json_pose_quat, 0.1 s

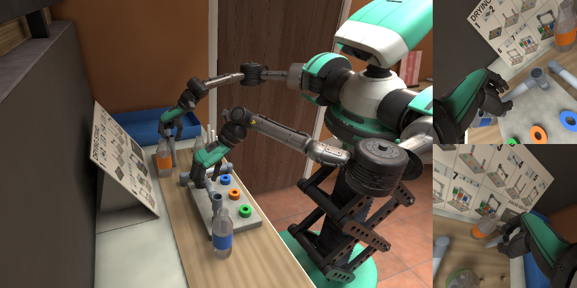R 629 -326 141, 0 -1 -100, 93 -38 0, 19, tips 15 29 124, 24 64 126, 7 63 125, -10 41 66, -21 39 60. L 592 -46 138, 0 2 -100, -100 9 0, 27, tips 15 -25 124, 21 -67 125, 4 -67 125, -13 -67 122, -28 -65 109. Camera 811 553 639, -33 -79 -51, -92 38 1
{"right": {"position": [0.629, -0.326, 0.141], "rotation": [0.002, 0.830, 0.558, -0.005], "gripper": 0.019, "thumb": [0.015, 0.029, 0.124], "index": [0.024, 0.064, 0.126], "middle": [0.007, 0.063, 0.125], "ring": [-0.010, 0.041, 0.066], "little": [-0.021, 0.039, 0.060]}, "left": {"position": [0.592, -0.046, 0.138], "rotation": [0.006, -0.676, 0.737, 0.005], "gripper": 0.027, "thumb": [0.015, -0.025, 0.124], "index": [0.021, -0.067, 0.125], "middle": [0.004, -0.067, 0.125], "ring": [-0.013, -0.067, 0.122], "little": [-0.028, -0.065, 0.109]}}

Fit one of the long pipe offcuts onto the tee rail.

{"right": {"position": [0.630, -0.326, 0.140], "gripper": 0.001, "thumb": [0.017, 0.045, 0.119], "index": [0.023, 0.052, 0.123], "middle": [0.006, 0.053, 0.121], "ring": [-0.010, 0.041, 0.064], "little": [-0.021, 0.039, 0.058]}, "left": {"position": [0.586, -0.034, 0.175], "rotation": [-0.008, -0.682, 0.731, -0.025], "gripper": 0.057, "thumb": [0.015, -0.008, 0.124], "index": [0.021, -0.084, 0.125], "middle": [0.004, -0.084, 0.125], "ring": [-0.013, -0.083, 0.122], "little": [-0.030, -0.086, 0.110]}}
